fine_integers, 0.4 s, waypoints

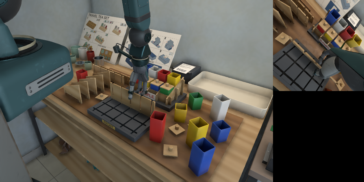R 403 -129 95, -55 16 -82, 79 -24 -57, 13, tips 15 35 125, 22 61 101, 3 64 107. Base. Camera -184 -377 498, 80 32 -51, 37 -93 0
40261,-12869,9488,-20978,-15620,4925,1264,1503,3515,12503,2240,6124,10110,327,6435,10715,0,0,0

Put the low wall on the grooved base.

40260,-12862,9519,-20961,-15481,4913,1032,1503,3815,12403,2240,6159,10109,328,6470,10712,0,0,-1
